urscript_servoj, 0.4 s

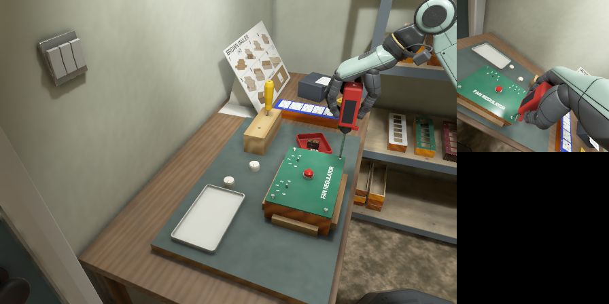R joints -42 -5 142 12 -101 -11, 318 298 244, -2 2 -100, 50 86 1, 35, tips 18 28 148, 32 82 150, 7 83 149, -13 51 68. Torso joints 743. Base. Camera -342 648 649, 80 -5 -60, -10 -99 -6
servoj([-0.7308, -0.0790, 2.4716, 0.2156, -1.7666, -0.1921])
rq_move(178)
set_thumb([0.018, 0.028, 0.148])
set_index([0.032, 0.082, 0.150])
set_middle([0.007, 0.083, 0.149])
set_ring([-0.013, 0.051, 0.068])
set_torso([0.743])
set_base([0.000, 0.000, 0.0000])

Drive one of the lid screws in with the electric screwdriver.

servoj([-0.7303, -0.0954, 2.4482, 0.2149, -1.7325, -0.1997])
rq_move(211)
set_thumb([0.025, 0.082, 0.122])
set_index([0.027, 0.052, 0.138])
set_middle([0.006, 0.056, 0.137])
